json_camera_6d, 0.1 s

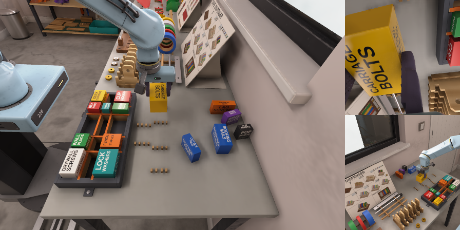R -74 -73 579, -6 69 73, -100 2 -9, 54. Base. Camera 510, 6 -69 -73
{"arm": {"position": [-0.074, -0.073, 0.579], "rotation": [0.076, 0.728, -0.682, -0.996, 0.017, -0.092], "gripper": 0.054}, "base": [0.000, 0.000, 0.000]}

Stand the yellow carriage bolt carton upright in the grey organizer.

{"arm": {"position": [-0.132, -0.059, 0.560], "rotation": [0.048, 0.727, -0.685, -0.997, -0.003, -0.074], "gripper": 0.040}, "base": [0.000, 0.000, 0.000]}
